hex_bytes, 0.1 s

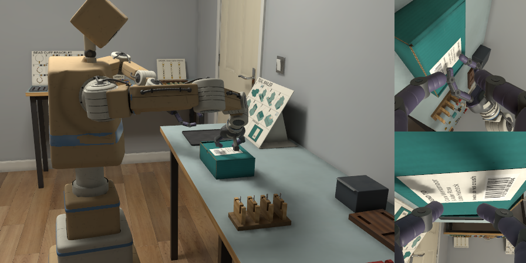R 126 489 1529, -9 69 71, -99 0 -12, 35, tips 0 -26 146, 0 25 147. L 3 418 1650, 80 47 -37, 55 -82 15, 29, tips 0 23 146, 0 -22 146. Base. Camera 589, 0 27 96, 100 -2 0

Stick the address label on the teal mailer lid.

82C802827800800800B7C8008008008008008007FF802806800800800C53800800800800800800800800800
